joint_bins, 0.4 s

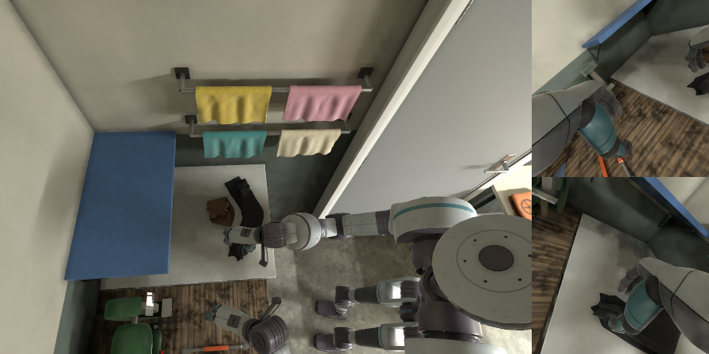R joints 34 15 -20 123 -2 -102 35, 639 -151 959, 4 -1 -100, 97 -26 4, 57, tips 21 19 153, 30 96 155, 6 97 155. L joints 63 47 -50 127 37 -86 52, 627 133 1041, 6 -1 -100, -98 16 -6, 62, tips 21 -17 153, 30 -99 154, 6 -99 154. Torso joints 525. Base. Camera 587 229 2227, -1 -49 -87, -99 -13 8

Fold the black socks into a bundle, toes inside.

125 129 128 127 128 131 128 123 128 128 128 128 128 128 128 128 128 128 128 128 128 128 128 128 132 128 128 128 128 128 128 128 128 128 128 128 128 128
